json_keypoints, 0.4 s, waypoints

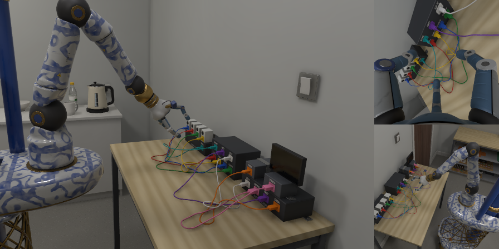R 538 48 201, 71 -1 -70, -70 0 -71, 88, tips 0 -52 147, 45 26 147, -45 26 147. Base. Camera 99 -1051 547, 38 88 -27, 92 -39 4
{"arm": {"points": [452.8, 50.1, 284.9, 576.2, 48.3, 239.2, 500.5, 48.3, 162.3], "thumb": [0.0, -52.0, 146.6], "index": [44.9, 26.2, 146.7], "middle": [-45.1, 25.9, 146.7]}, "base": [0.0, 0.0, 0.000]}

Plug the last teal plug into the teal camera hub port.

{"done": true}
